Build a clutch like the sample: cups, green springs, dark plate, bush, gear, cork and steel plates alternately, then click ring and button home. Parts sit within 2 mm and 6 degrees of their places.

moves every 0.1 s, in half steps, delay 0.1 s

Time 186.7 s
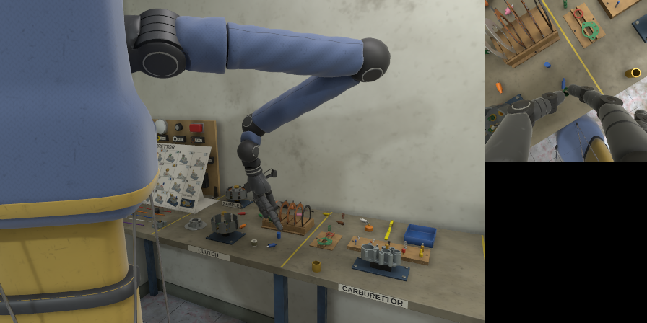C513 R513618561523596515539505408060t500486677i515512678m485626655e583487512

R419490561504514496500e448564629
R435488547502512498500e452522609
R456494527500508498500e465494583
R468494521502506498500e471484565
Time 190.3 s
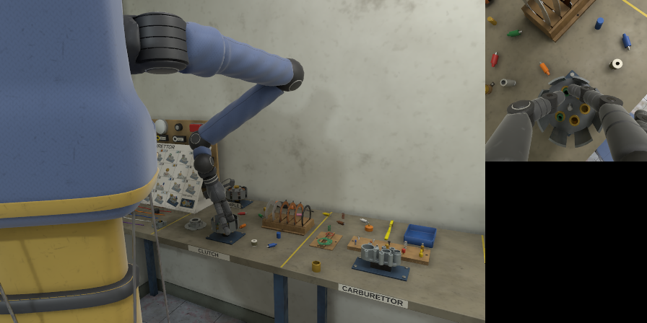C513 R478635595531594513515509402060t500486677i515512678m485626655e540491586

R496502498
R498502498
R500502498
Re504498496
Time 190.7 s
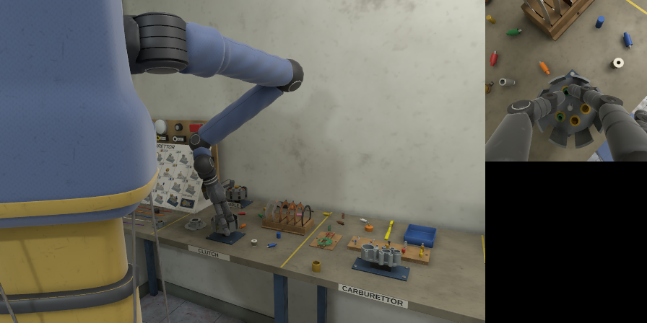C513 R478636595531594513515509402060t500486677i515512678m485626655e539492586

hold
hold
hold
Rt500493499i500506499
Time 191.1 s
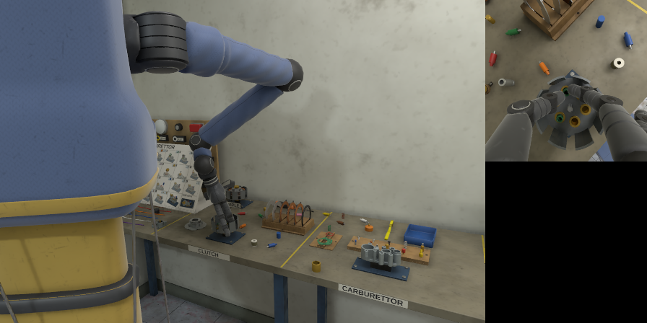C513 R478637595531594513515509402060t500486677i515512678m485626655e539492586

Rt500494498
Rt500494498
Rt500493500i500506501
Rt500497501i500502501
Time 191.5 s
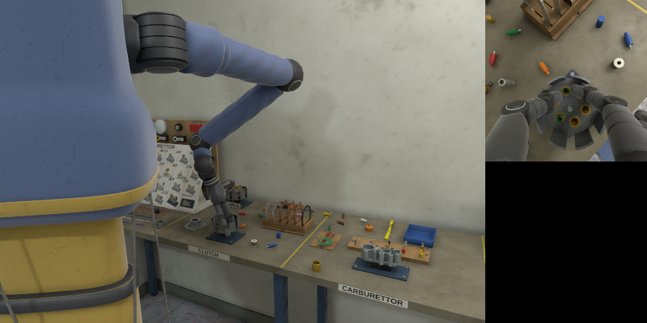C513 R478637595531594513515509402068t500481675i515517677m485626655e539492586

Rt500500501i500503501
Rt500503502i500503502
hold
Rt500501501
R498498496
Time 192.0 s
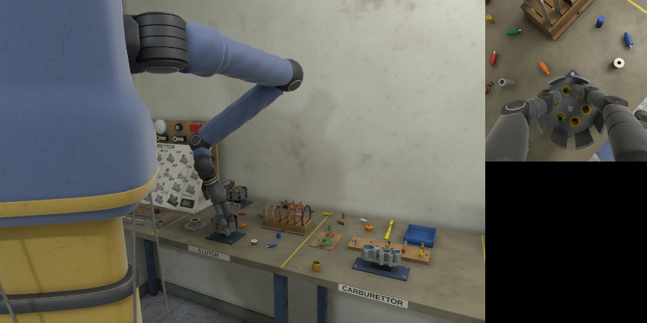C513 R478637595531594513515508402070t500480677i515519679m485626655e539492586

Rt500499499i500501500
Ri500500499
hold
R498492498i500500498
R498464498i500501499
R498432498i500502500
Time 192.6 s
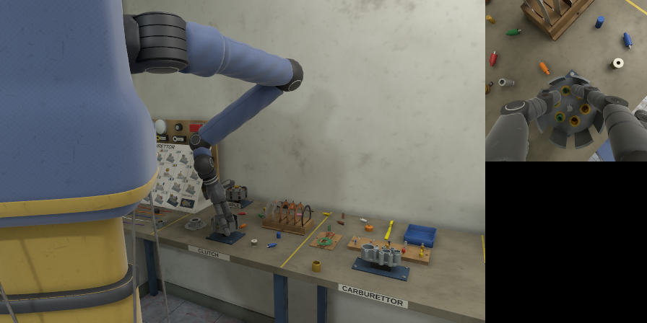C513 R478635595531594513515508402070t500479676i515518677m485626655e539491586

R498408498i500501501e522444488
R504402498500504500500t500501500e526436484
R524420498500520500500
R546446501502538500500
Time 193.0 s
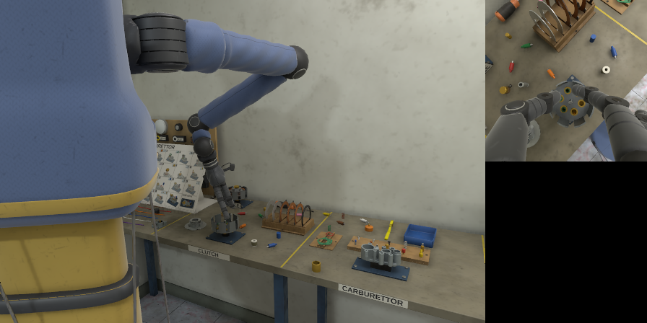C513 R479617595530594513513509401071t500479676i515519678m485626655e543480584

R564472503504552500500
R574488505504558500500
R576494503504560500500e543492447
R578494503504560500500e543490445
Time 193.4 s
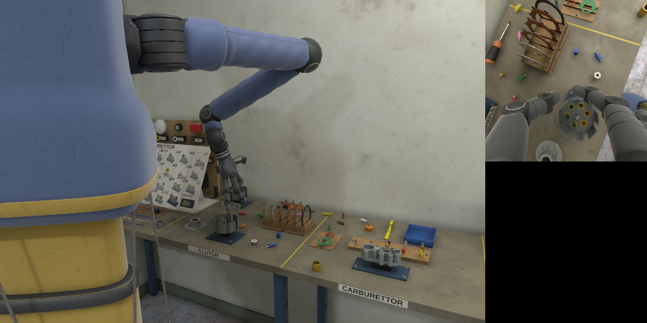C513 R494612596533595502474512404070t500480676i515519678m485626655e553475574

R578492503504560500500e541492443
R580492501504560500500
R580492501506560500500
R580496499504560500500
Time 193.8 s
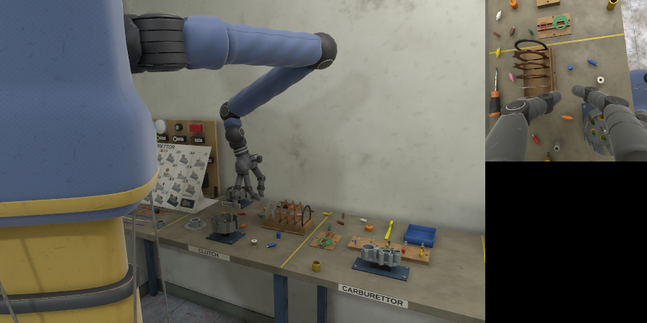C513 R512611597530595490434514426070t500480676i515519678m485626655e563473562

R582494501504560500500
R582494501506560500500e531496445
R582492499506560500500
R582492499506560502500
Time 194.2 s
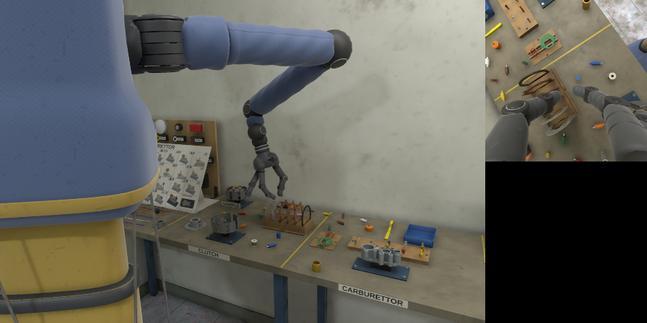C513 R530611598523595481408515464070t500480676i515519678m485626655e571473548

R584492498508560504500
R582494495510558506500
R584492496510560506500
R584492496508560504500
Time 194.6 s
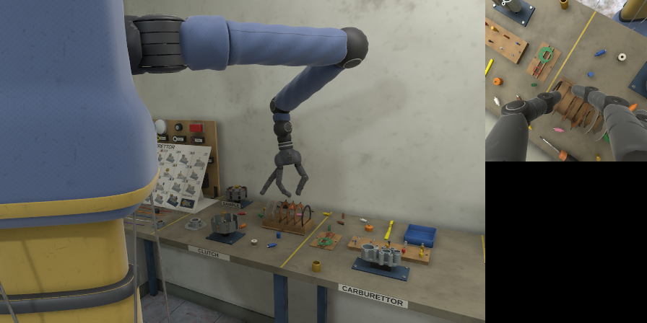C513 R548610598510597479401512510070t500480676i515519678m485626655e578474532

R582492495508558504500e517498446
R582494493508558506500
R580494493508558506500
R582496491508560504500
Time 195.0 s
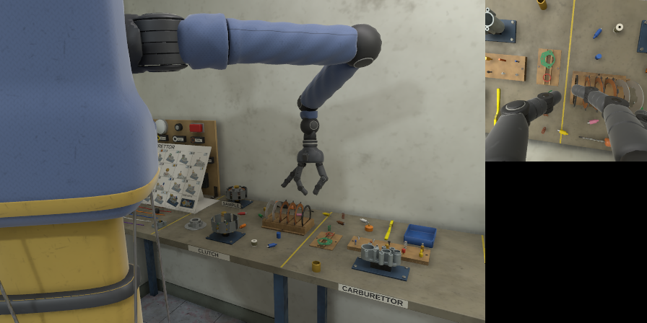C513 R566609597496598482416506553070t500480676i515519678m485626655e583474519

R572502493510558504500
R562518491508552504500
R540554495504530502500
R516586500502510500500
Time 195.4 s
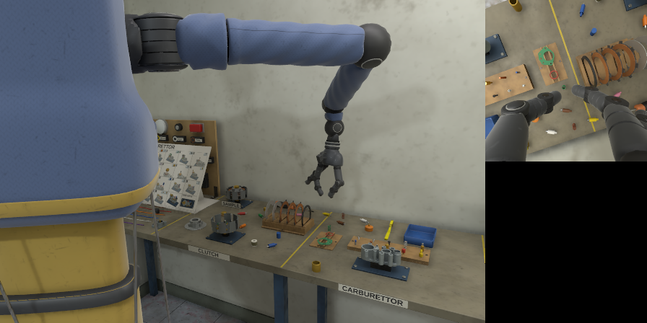C513 R582613597487599491444500583070t500480676i515519678m485626655e585475509

R502600500502500498500
R498600498e485520558
R496582496
R498556498
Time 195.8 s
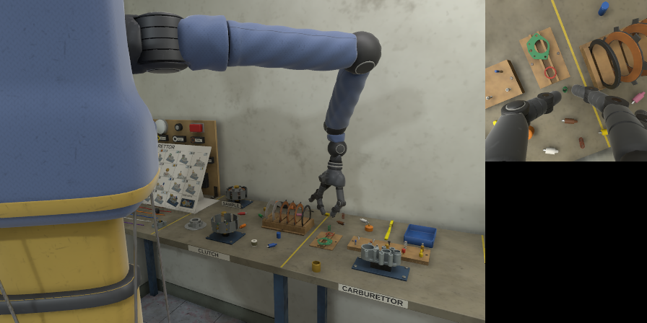C513 R583634597487599491445500583070t500480676i515519678m485626655e582479519

R496530494
hold
hold
hold
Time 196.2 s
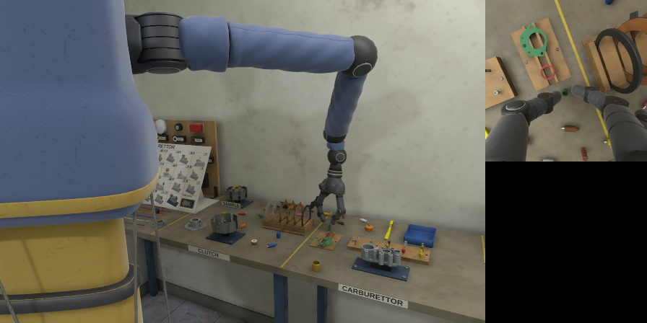C513 R583640597487599491445500583070t500480676i515519678m485626655e581481523

hold
hold
R504508498
R508518498
R504518498
